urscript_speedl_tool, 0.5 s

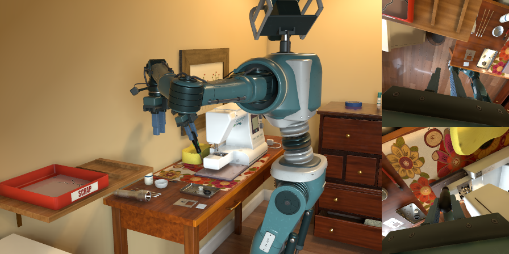R 4 436 1815, 32 95 2, 59 -22 78, 25. L -112 287 1286, 0 100 1, 48 0 88, 24. Base. Camera 1382, 0 21 98, 100 2 0

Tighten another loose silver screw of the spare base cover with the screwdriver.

speedl(in_tool([-0.001, -0.002, 0.008, 0.00, -0.01, -1.07]), a=5) # right
rq_move(254) # right
speedl(in_tool([0.000, 0.000, 0.000, 0.00, 0.00, 0.00]), a=5) # left
rq_move(198) # left
set_base([0.000, 0.000, 0.000])
